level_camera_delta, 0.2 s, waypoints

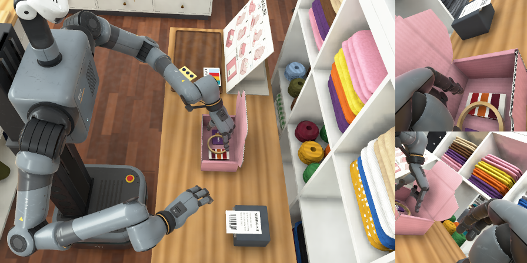R 39 1006 399, 39 86 33, 66 -51 56, 59, tips 17 9 124, 27 85 125, 6 85 124, -16 85 121. L 140 1108 707, 1 100 1, -68 0 73, 67, tips 17 11 122, 29 -101 125, 6 -44 75, -13 -40 66. Base. Camera 1991, 4 83 55, 100 -5 0

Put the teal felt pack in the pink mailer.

R500500501500500500499t500500500i500499500m500500500r500499500 L478443528501549501499t499500500i501498500m500500500r500500500 B500500500
